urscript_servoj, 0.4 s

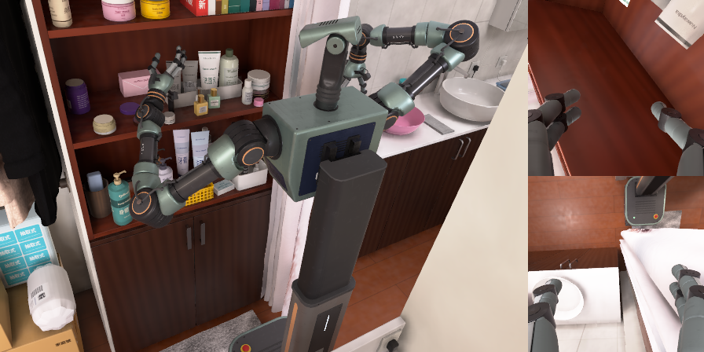R joints 16 131 135 -49 75 124, 314 -326 1388, 0 0 -100, 0 100 0, 126, tips 0 -75 146, 12 74 147, -12 74 147. L joints 10 51 117 0 15 2, 567 273 1531, 66 -52 55, 75 54 -38, 85, tips 0 52 146, 12 -50 147, -12 -50 147. Torso joints 926. Camera -773 709 2120, 67 -43 -61, -48 -87 8
servoj([0.2714, 2.2876, 2.3628, -0.8527, 1.3066, 2.1605]) # right
rq_move(0) # right
set_thumb([0.000, -0.075, 0.146]) # right
set_index([0.012, 0.074, 0.147]) # right
set_middle([-0.012, 0.074, 0.147]) # right
servoj([0.1698, 0.8827, 2.0490, 0.0066, 0.2586, 0.0378]) # left
rq_move(83) # left
set_thumb([0.000, 0.052, 0.146]) # left
set_index([0.012, -0.050, 0.147]) # left
set_middle([-0.012, -0.050, 0.147]) # left
set_torso([0.926])

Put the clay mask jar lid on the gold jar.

servoj([0.2736, 2.2764, 2.3642, -0.8602, 1.3128, 2.1665]) # right
servoj([0.2310, 0.5258, 2.1219, -0.2487, -0.1581, 0.3883]) # left
rq_move(82) # left
set_index([0.012, -0.051, 0.147]) # left
set_middle([-0.012, -0.051, 0.147]) # left
